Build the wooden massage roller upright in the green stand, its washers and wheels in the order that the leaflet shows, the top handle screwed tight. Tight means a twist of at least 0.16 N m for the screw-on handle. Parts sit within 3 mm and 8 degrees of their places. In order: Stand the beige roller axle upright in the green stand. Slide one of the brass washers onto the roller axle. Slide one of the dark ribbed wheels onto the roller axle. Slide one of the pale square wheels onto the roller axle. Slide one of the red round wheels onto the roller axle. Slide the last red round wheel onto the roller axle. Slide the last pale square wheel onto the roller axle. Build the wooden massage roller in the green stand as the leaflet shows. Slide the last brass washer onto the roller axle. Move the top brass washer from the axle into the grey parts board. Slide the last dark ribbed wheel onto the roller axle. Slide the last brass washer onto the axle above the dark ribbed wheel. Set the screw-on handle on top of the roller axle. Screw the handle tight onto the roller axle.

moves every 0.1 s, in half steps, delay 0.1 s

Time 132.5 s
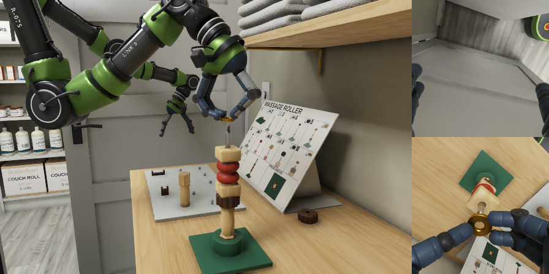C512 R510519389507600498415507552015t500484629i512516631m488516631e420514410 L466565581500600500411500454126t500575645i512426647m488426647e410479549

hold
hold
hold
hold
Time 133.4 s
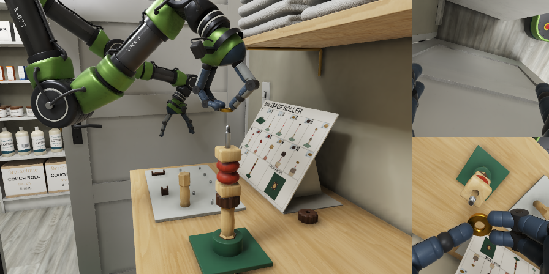C512 R509516396507600498416507554015t500484629i512516631m488516631e421513412 L466565580500600500411500454126t500575645i512426647m488426647e410479549

R492522620500508500500
R492532614500508500500
R494540608500508500500
R494548600501506498500
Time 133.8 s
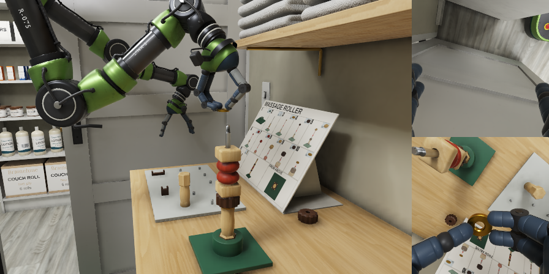C512 R509520417508600497419508558015t500484629i512516631m488516631e419514417 L466565581500600500411500454126t500575645i512426647m488426647e410479549

R495554594501506498500
R493558585501506498500
R495560581500506500500
R494564577500506500500
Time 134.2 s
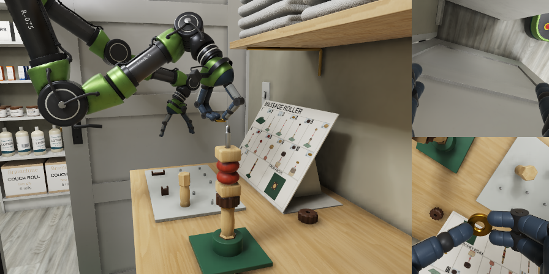C512 R508529434508600496421509561015t500484629i512516631m488516631e417514421 L466565581500600500411500454126t500575645i512426647m488426647e410479549

R496564576500506500500
R496564576502506499500
R496564576502506499500
R494564575501506498500
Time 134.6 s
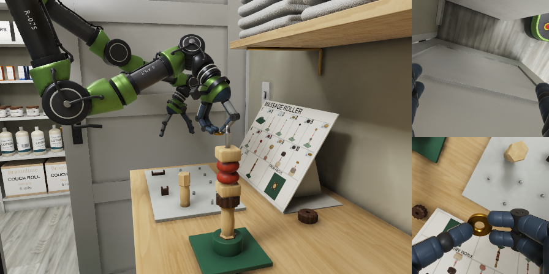C512 R508540447508600495424509564015t500484629i512516631m488516631e416514424 L466565581500600500411500454126t500575645i512426647m488426647e410479549

R495564573500506500500
R494558567500506500500
R496548555
R496530536
